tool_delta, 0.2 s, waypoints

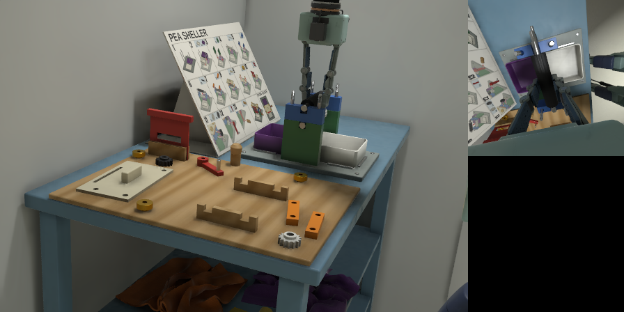R 201 257 1266, 0 100 -1, 92 0 -40, 30. Base. Camera 1262, 2 31 95, 100 -6 0

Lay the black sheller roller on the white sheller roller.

R500500504500500500470 B500500500
